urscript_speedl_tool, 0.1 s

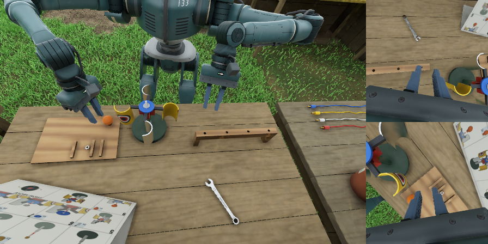R -240 484 318, 17 97 -17, -36 -10 -93, 24. L 133 427 346, -9 87 -49, -98 0 18, 26. Base. Camera 1462, 8 84 54, 100 -10 0

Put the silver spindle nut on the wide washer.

speedl(in_tool([-0.110, 0.075, 0.107, 0.12, -0.21, -0.59]), a=5) # right
rq_move(199) # right
speedl(in_tool([0.000, 0.000, 0.000, 0.00, 0.00, 0.00]), a=5) # left
rq_move(195) # left
set_base([0.000, 0.000, 0.00])
